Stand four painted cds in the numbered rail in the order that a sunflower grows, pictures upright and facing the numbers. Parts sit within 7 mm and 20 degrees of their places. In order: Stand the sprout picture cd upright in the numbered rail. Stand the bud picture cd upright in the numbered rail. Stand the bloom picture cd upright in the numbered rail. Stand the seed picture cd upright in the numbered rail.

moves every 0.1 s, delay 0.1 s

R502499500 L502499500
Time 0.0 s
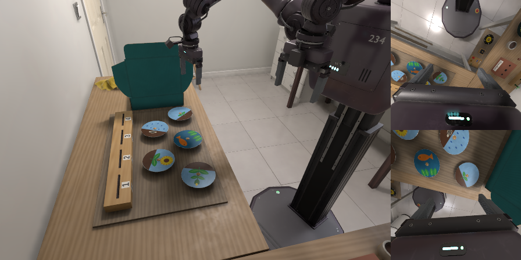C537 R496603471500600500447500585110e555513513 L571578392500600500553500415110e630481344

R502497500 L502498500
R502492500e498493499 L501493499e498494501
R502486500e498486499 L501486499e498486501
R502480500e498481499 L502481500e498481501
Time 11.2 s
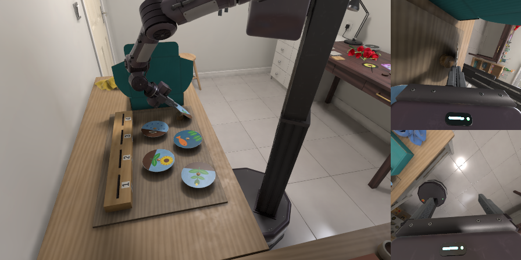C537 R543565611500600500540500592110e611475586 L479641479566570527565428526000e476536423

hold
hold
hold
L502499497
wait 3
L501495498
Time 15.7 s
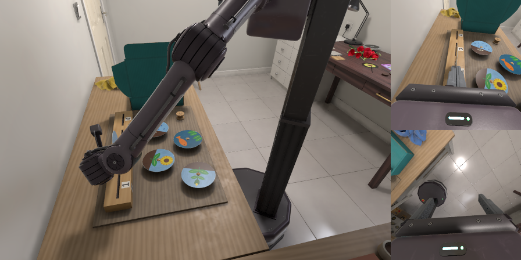C537 R543565611500600500540500592110e610475586 L433630390483550585598500520000e503541365

hold
hold
L503500500501500500500
L503501501
L502502502
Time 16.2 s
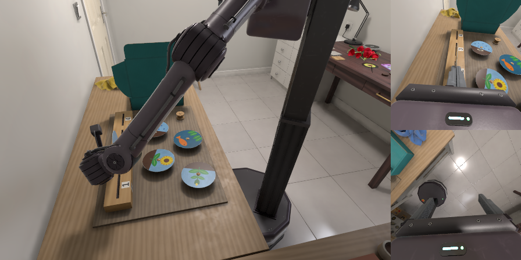C537 R543565611500600500540500592110e610475586 L433630390483550585598500520000e504541365

L502503503
L501504504
L500503503
L501504503
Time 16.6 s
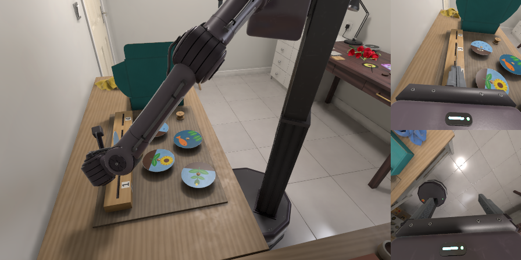C537 R543565611500600500540500592110e610475586 L433632391483549585598500520000e503543366

L501504502
L502505501
L502505500
L502504500
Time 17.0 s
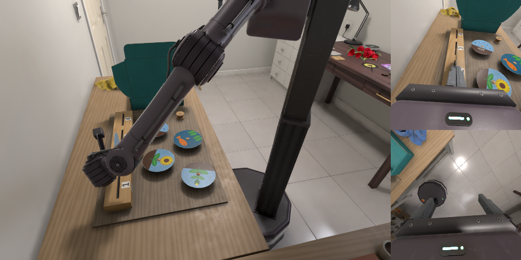C537 R543565611500600500540500592110e610475586 L433634392483549585598500520000e503545368

L501504500
L501505500
L502505501
L501499500
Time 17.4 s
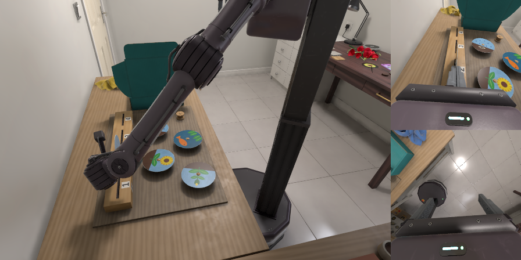C537 R543565611500600500540500592110e610475586 L433636392483549585598500520000e503548371

hold
L501499500
hold
hold
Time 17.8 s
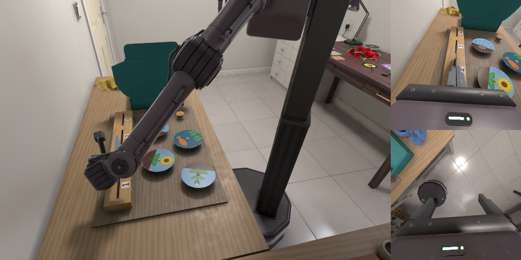C537 R543565611500600500540500592110e610475586 L433636392483549585598500520000e503548371

hold
L501499500500500500518
hold
hold
hold
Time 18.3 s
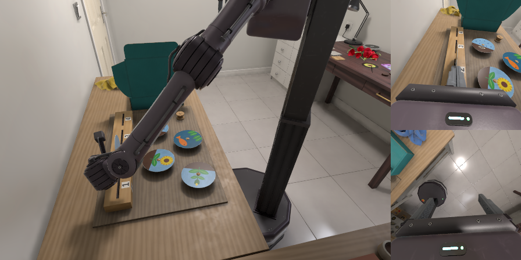C537 R543565611500600500540500592110e610475586 L433636392483549585598500520001e503548371

hold
hold
L502499500
hold
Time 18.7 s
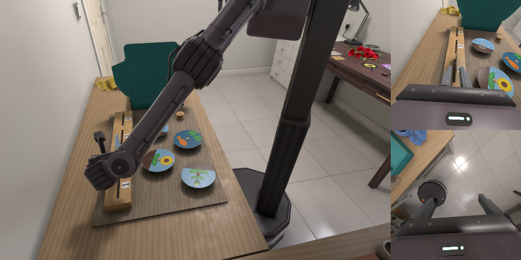C537 R543565611500600500540500592110e610475586 L433636392483549585598500520018e503548371

hold
L501497499499500500522
L503494496
L510489489500499499500
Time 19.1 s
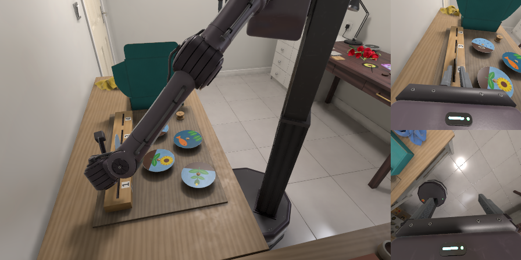C537 R543565611500600500540500592110e610475586 L433636392483550585598500520018e503547370

L520485483500498496500
L530486480499495490500
L540490479499492484500
L548495479499488478500
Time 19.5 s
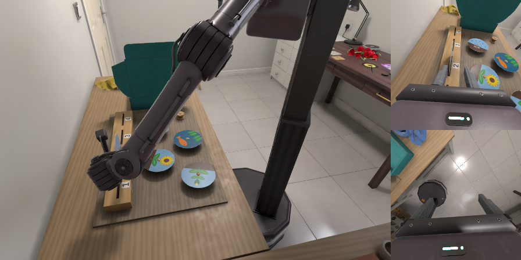C537 R543565611500600500540500592110e610475586 L440631385483552584597492524040e507537361

L552499480497485473500
L553502482497483471500
L553505484496481471500
L553508485496480471500
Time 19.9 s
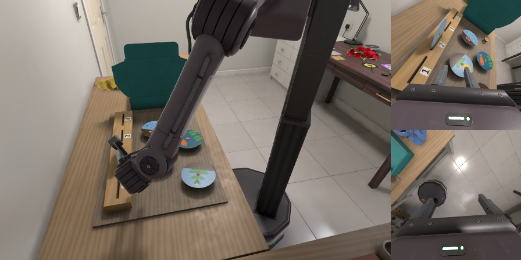C537 R543565611500600500540500592110e610475586 L462631376487561578579459545040e514522352

L552509485496479472500
L551511487495479473500
L549512488494479475500
L546513489495480478500
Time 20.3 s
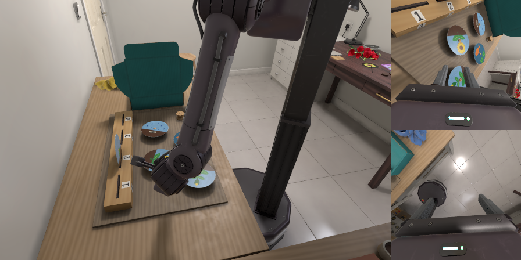C537 R543565611500600500540500592110e610475586 L485635369492572569538438569040e515513350

L541514492496483481500
L531514495496488487500
L520512498497492492500
L511507499499496496500
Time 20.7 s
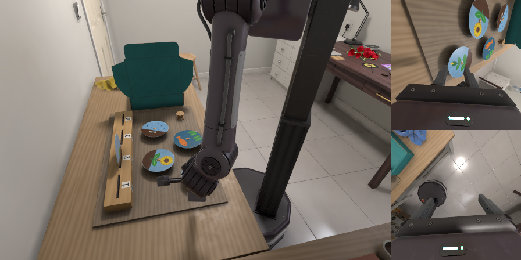C537 R543565611500600500540500592110e610475586 L502641365496578562501438578040e516512350

L505503500
hold
hold
hold
